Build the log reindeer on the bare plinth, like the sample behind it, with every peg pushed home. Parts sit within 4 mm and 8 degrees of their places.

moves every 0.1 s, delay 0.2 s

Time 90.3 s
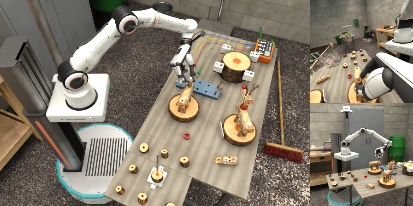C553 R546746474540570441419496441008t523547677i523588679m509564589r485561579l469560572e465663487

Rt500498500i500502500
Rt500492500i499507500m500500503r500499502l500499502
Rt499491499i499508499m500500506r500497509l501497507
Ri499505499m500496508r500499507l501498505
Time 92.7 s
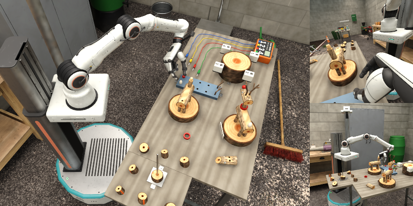C553 R537775509538576446419500442022t521536676i522597678m509562605r486557593l470556584e466688505

R500506499
hold
hold
hold
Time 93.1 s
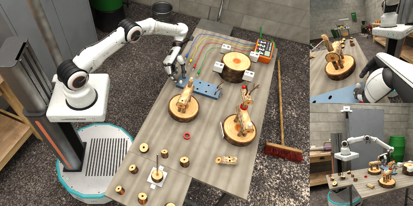C553 R538780509538576447419500442022t521536676i522597678m509562605r486557593l470556584e467690506

R500505498501500501500
R501511497
R501512496
R501508497501499500500
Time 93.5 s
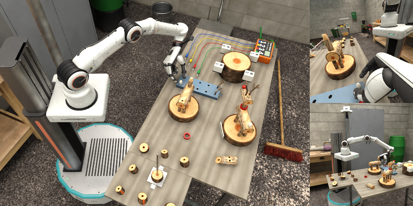C553 R538782509537577448419500441022t521536676i522597678m509562605r486557593l470556584e467692505

R500504497
R499501498
hold
hold
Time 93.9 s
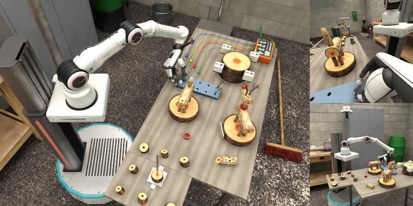C553 R539786508538577449419500441022t521536676i522597678m509562605r486557593l470556584e468693505

Rt500501500i500499500
Rt500504500i500496500
hold
Ri500496500
Rt500503500i500496500
hold
